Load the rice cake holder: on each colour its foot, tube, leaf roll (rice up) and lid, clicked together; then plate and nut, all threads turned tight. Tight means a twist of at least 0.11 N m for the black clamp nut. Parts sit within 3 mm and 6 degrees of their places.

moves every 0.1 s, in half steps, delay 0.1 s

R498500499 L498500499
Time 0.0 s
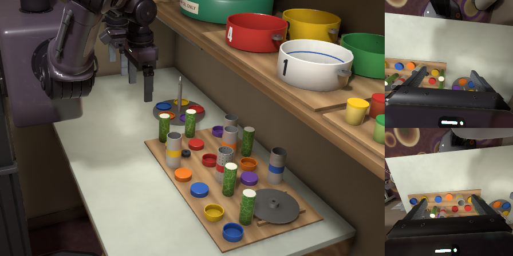C530 R473623519500600500457500590110e461535442 L450630576500600500457500590110e394536626

E492499
L498498499 E470496
E439492
E406488
E378485
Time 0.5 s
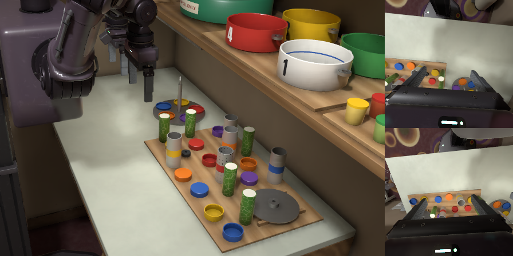C530 R473623519500600500457500590110e461535442 L450630576500600500457500590110e394536626

E360483
E352482
E356482
E371484
R497498499 E397487
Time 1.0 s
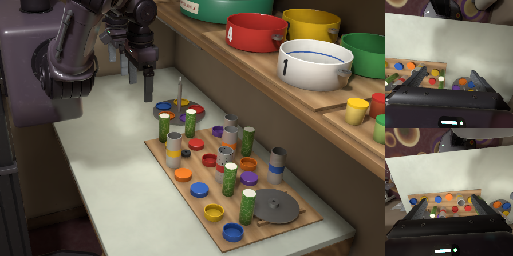C530 R473623519500600500457500590110e461535442 L450630576500600500457500590110e394536626

E431491
hold
hold
hold
hold
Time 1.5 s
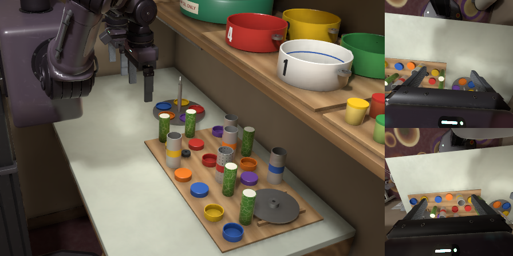C530 R473623519500600500457500590110e461535442 L450630576500600500457500590110e394536626

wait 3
E506500
E525498
E553494
E585490
E614486
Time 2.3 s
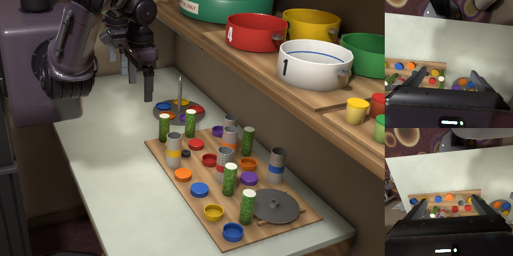C530 R473623519500600500457500590110e461535442 L450630576500600500457500590110e394536626

E637484
E651482
E657482
E654482
E641484
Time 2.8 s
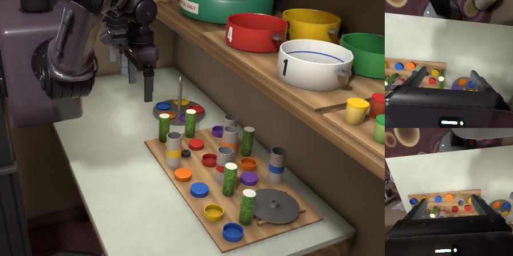C530 R473623519500600500457500590110e461535442 L450630576500600500457500590110e394536626

E620486
E591489
E558493
hold
hold
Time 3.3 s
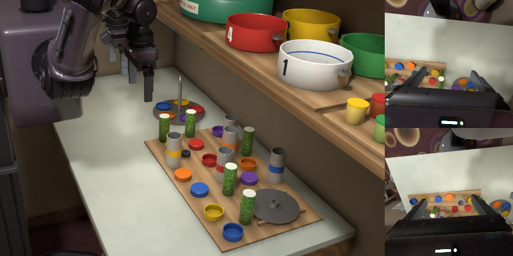C530 R473623519500600500457500590110e461535442 L450630576500600500457500590110e394536626

hold
hold
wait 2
R496496499500502500500
R492492497498506503500e513506500
R483484492495514509500e521512496
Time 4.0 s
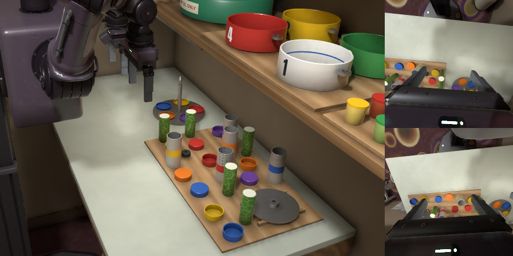C530 R472623519500600500457500590110e461535442 L450630576500600500457500590110e394536626

R476472489496524515500e516512489
R467458480493534522500e506514479
R462450473492544530500
R464444472496552535500
R469440468499554537500
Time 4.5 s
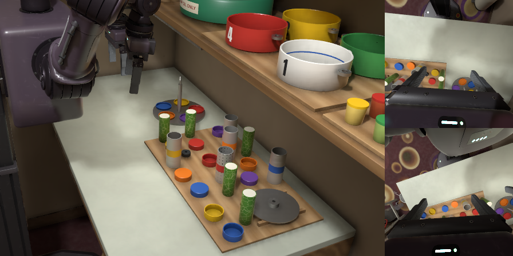C530 R466614515482598497483500598110e464540437 L450630576500600500457500590110e394537626

R477440464502554537500
R484442465505554536500
R494444465508554536500e474556442
R504444462512554534500e457554444
R512446461516554532500e451554449
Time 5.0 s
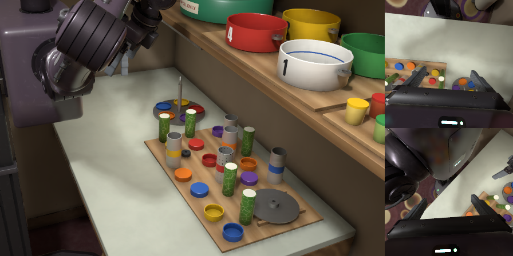C530 R461598506452586518535499594110e461555421 L450630576500600500457500590110e394537626

R519448459520552530500e447550457
R530450458522552527500e437544464
R539454457523550523500e432540470
R545456454525550520500e432546473
R551458451525550517500e447556477
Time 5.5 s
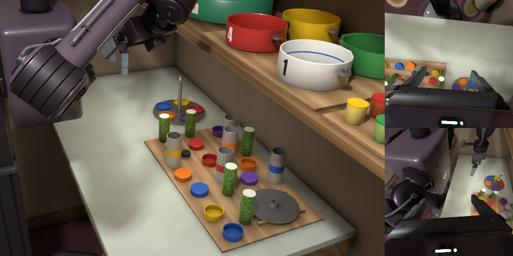C530 R469584495449563558575500566110e446569409 L450630576500600500457500590110e394537626

R556462450525546514500e466566479
R557466453524542511500e482574481
R549472462520534507500e490564487
R536478472515526504500e489548494
R522486484509516502500e491526495
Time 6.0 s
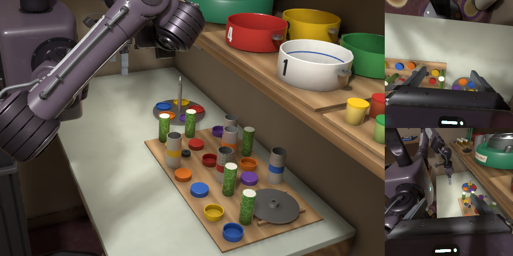C530 R484574482472540587595500530110e437586404 L450630576500600500457500590110e394537626

R508494493504508498500e491512498
R500498500501504498500e492506501
Re496502502
hold
R497500500
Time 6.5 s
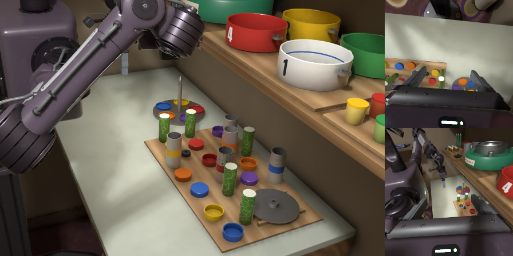C530 R487572479479536591597500522110e435591403 L450630576500600500457500590110e394536626

hold
B499495500
B498486500
B496476500
B495468500
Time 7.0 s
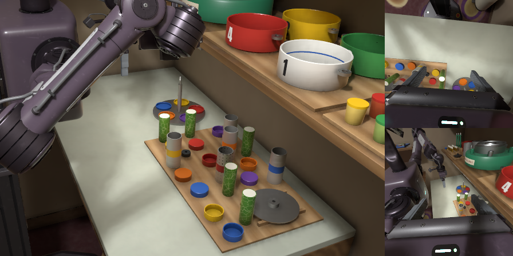C530 R488572478479536591597500522110e436590401 L450630575500600500457500590110e395536623

B494460499
B493453499
B492448500
B492446500
B491445499
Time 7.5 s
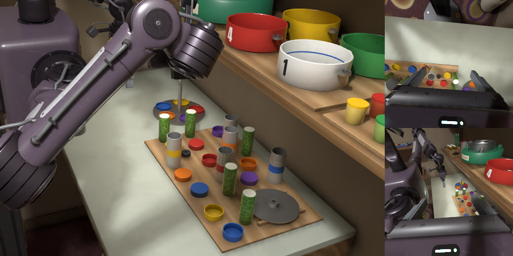C530 R495572455479536591597500522110e442590379 L457630552500600500457500590110e402536601

B491445499
B492446500
B493450500
B493455499
B494462499
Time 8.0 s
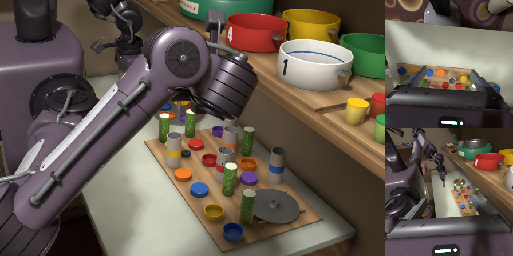C530 R503572425479536591598500522110e451591350 L466630522500600500457500590110e410536573

B495469500
B497478500
B498488500
hold
hold
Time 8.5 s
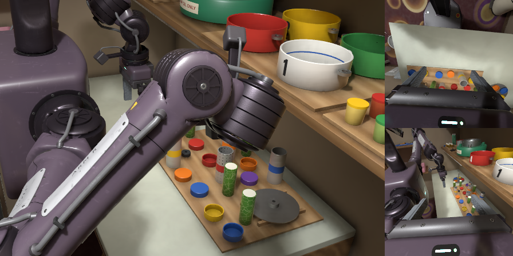C530 R508572410480536591598500522110e456591335 L471630507500600500457500590110e415537558

hold
hold
hold
hold
hold
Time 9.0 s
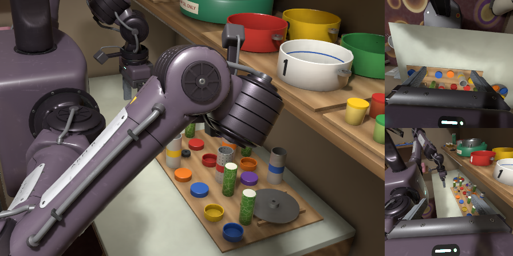C530 R507572411480536591598500522110e455590335 L470630508500600500457500590110e415536558

hold
hold
hold
R497500500 L497500500
R497508500e500506500 L498508499e503508500
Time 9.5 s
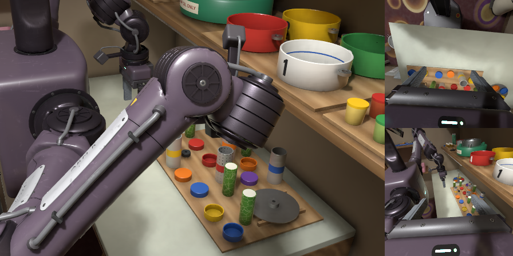C530 R507572411480536591598500522110e455591335 L470630508500600500457500590110e415536558

R497518500e500520500 L497518500e501520498
R496528502e503530500 L496528502e500530500
R496536502e500536500 L496536502e503536500
R496546502e497542500 L497548500e507540500
R497548500e497544500 L497550500e508542499
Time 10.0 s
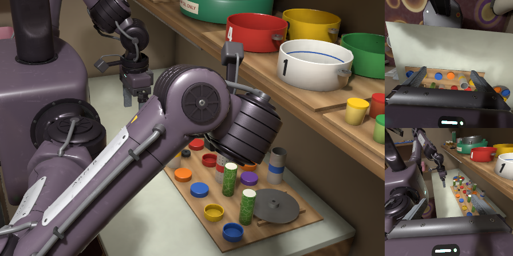C530 R508579411479536591598500522110e455597335 L470636508500600500457500590110e415542558

R497542500e500542500 L497542500e503542500
R496540502e500540500 L497540500e501542498
R496540502e500542500 L499542502e501542498
R496540502e503542500 L498542503e501542498
R496540502e503540500 L497540500e502542501
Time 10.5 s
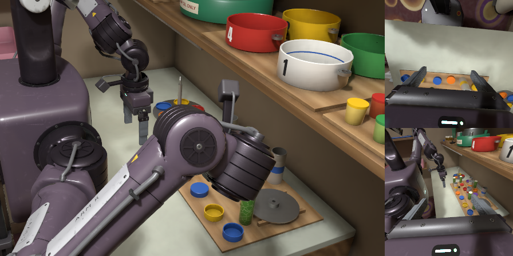C530 R507591411480536591598500522110e454609335 L471649508500600500457500590110e416554558

R497538500e500538500 L497538500e500540500
R497538500e500540500 L497540500e500540500
R496540502e502542501 L497540500e501542498
R496540502e503542500 L497540500e501542498
R497542500e500542500 L498542503e503542500
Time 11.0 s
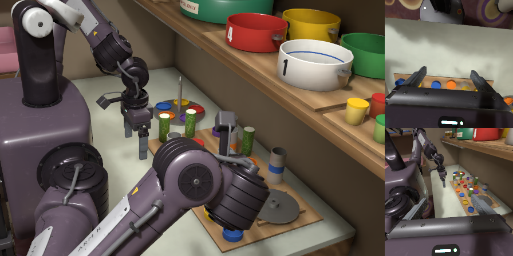C530 R507603411480536591598500522110e454620335 L471661508500600500457500590110e416566558

R497540500e500540500 L498540503e502540501
R496536502e502538501 L497538500e500538500
R496536502e500538500 L497538500e501538498
R497536500e502538501 L497536500e501538498
R499538502e503538500 L497538500e501540498
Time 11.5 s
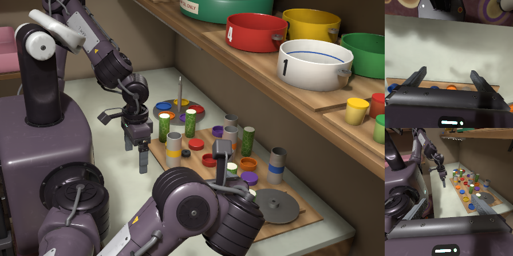C530 R507614411480536591598500522110e454631335 L471672508500600500457500590110e416577558

R498534503e503538500 L497536500e498540499
R496526502e506534499 L497526500e494538498
R497514500e504520501 L499514502e494524498
R497504500
hold
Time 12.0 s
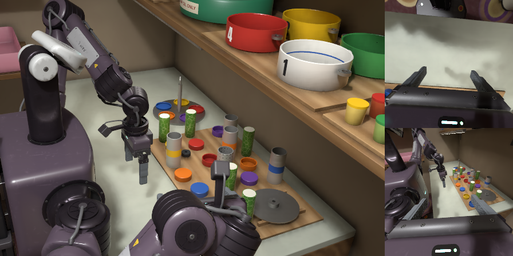C530 R508622411480536591598500522110e455640335 L471680508500600500457500590110e415587558

hold
hold
hold
L500500497499498502500
L503500490498492503500e526508505
L515500474496478509500e553512503
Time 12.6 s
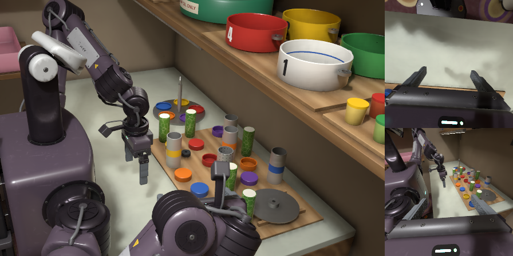C530 R507622411480536591598500522110e455640335 L471680508499600500456500590110e415586558

L530500457491462516460
L551500440483446522460
L565498431475432523460
L578498434467422523466
L588496444464418520500
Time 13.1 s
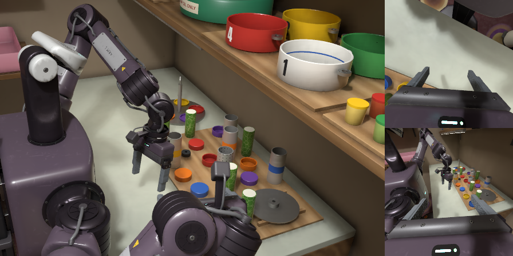C530 R508622411480536591598500522110e455640335 L482680495486598484424500565089e434592557

L597494458462418514500
L606496470460418507500
L611508487459420501500
L610522501461424495500
L594540512469438491500e496572538
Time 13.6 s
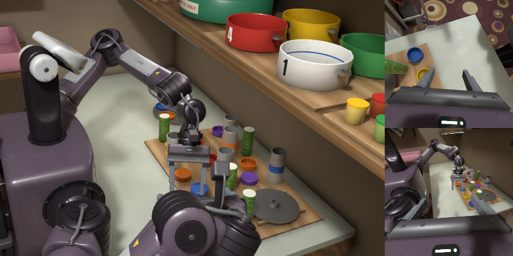C530 R508622411480536591598500522110e455640335 L510680484503583444400500494069e444613569

L571552516476452492500
L541544512485470493500
L520528507494486495500
L506510505
hold
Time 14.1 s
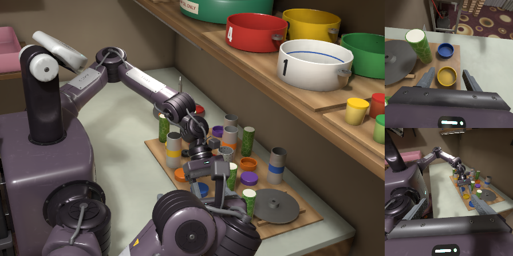C530 R508622411480536591598500522110e455640335 L527691487530571436410499457069e444627575

hold
hold
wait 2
L494498501
hold
hold
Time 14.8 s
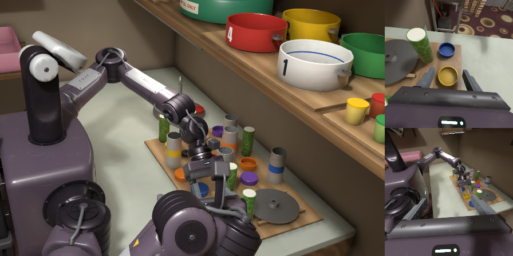C530 R508622411480536591598500522110e455640335 L527691487530571436410500457069e444627575

hold
L497512500
L496524499500498500493
L497526500
L497518500
hold
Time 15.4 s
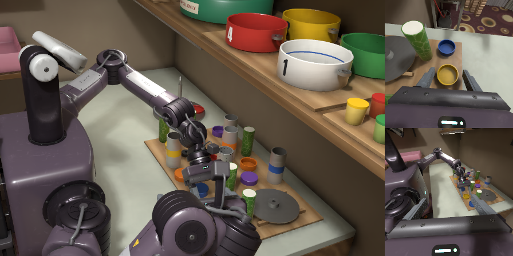C530 R508622411480536591598500522110e455640335 L527695487531571437410500456069e445629575

hold
hold
L499500502500500500482
hold
hold
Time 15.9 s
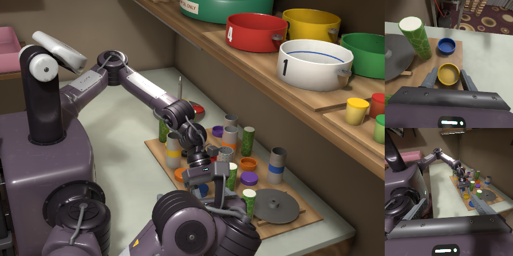C530 R507622411480536591598500522110e455640335 L527697487531571436410500456054e445630575

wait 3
L497494500500500497500
L499480502499500494500
L500448500498500489500
L500420500497500485500
L499402504496500482500
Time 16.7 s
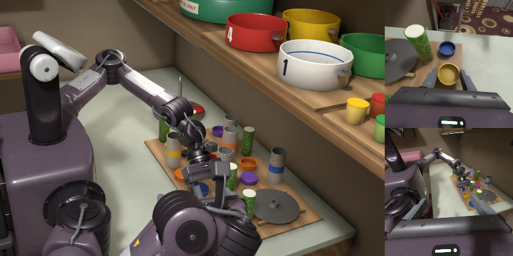C530 R508622411479536591598500522110e455640335 L527691487534569436410503456054e443629576

L499392512496498482500e460468510
L497388533496494482500
L495388556497490480500
L489402590499482482500
L487420616499476484500
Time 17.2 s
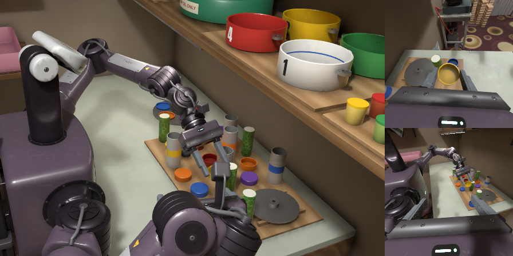C530 R508622411479536591598500522110e455640335 L527663494548560436414518452054e429622580

L483450631500474490500
L482478639502472497500e417522512
L484494643503472500500e424522507
L484500643503472500500
L481502644502470501500
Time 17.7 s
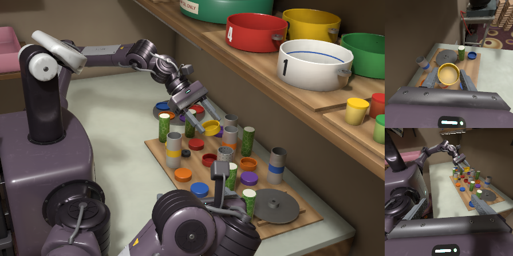C530 R507622411479536591598500522110e455640335 L522650530567556451431525432054e404627585

L480500645502470501500
L479500643502470501500
L480500641502470501500
L479500643502472501500
L481498644502472501500
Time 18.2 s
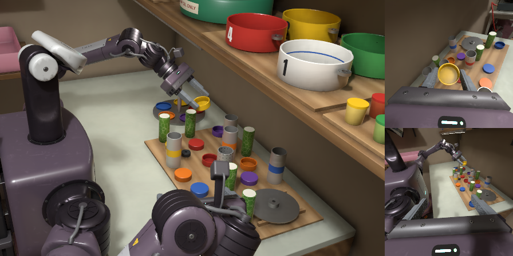C530 R507622411480536591598500522110e455640335 L517651569577557472452525416054e391635584

L479500643502470501500
L479500643500470500500e494496498
L479498643500470497500
L479496643501470498500
L478500641500470500500
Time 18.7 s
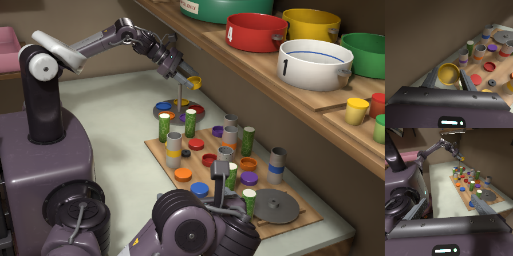C530 R507622411480536591598500522110e455640335 L511651609582557494476525406054e389636584

L479498643498472499500
L480496638500472497500
L480496631500472497500
L482498612500476497500
L488506589498482499500e543478500
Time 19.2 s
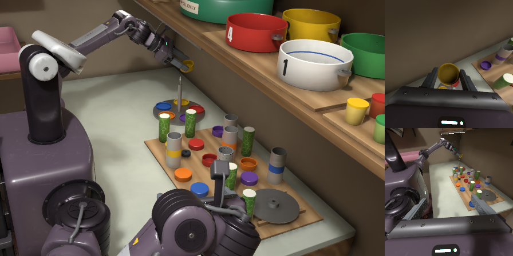C530 R507622411480536591598500522110e455640335 L504651647582556515502523403054e397633585

L492526557496488502500
L495548529491492506500
L497578510487496507500
L498596499484498511500
L496606495483500512500
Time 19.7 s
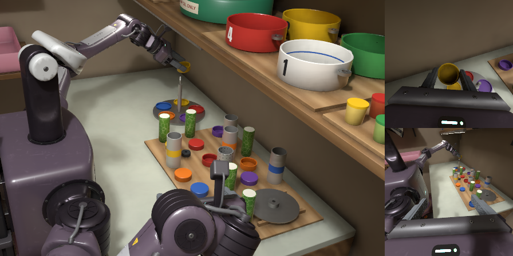C530 R507622411480536591598500522110e455640335 L502662662578560519511516402054e406631586

L498606493483500509500
L496594495486500509500
L496576495486500509500
L498548496490500507500
L498524496
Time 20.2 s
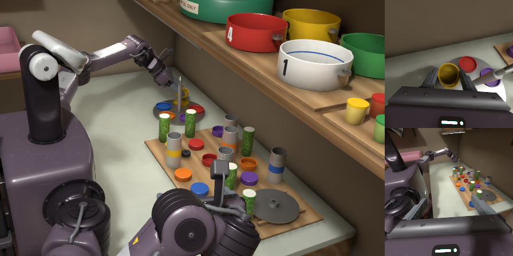C530 R507622411480536591598500522110e455640335 L502689661571569509510502401054e414637586

hold
L497498498500500500500
hold
L501498498
hold
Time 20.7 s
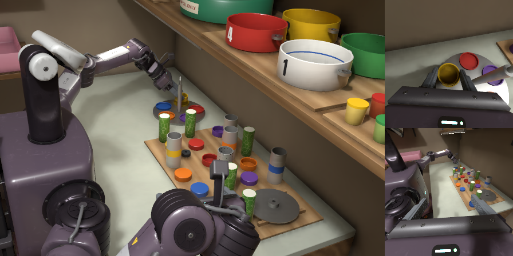C530 R507622411480536591598500522110e455640335 L501693661570571507510500401054e416638586

hold
L501504496
L502510494
L501512496
L500512497
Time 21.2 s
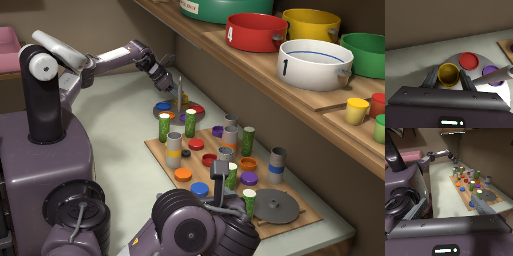C530 R507622411480536591598500522110e455640335 L502694661570571507510500401054e416639586

L497510498
R498500499 L498508499
hold
hold
L500500497500500500512
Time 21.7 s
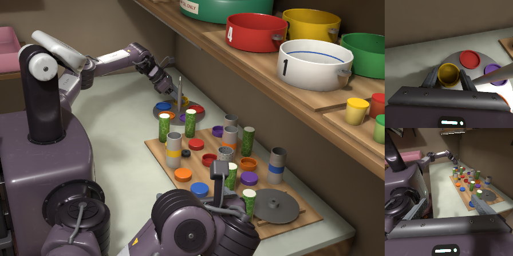C530 R507622411480536591598500522110e455640335 L502696660570571507510500401054e416640586

hold
hold
hold
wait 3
L498496499
hold
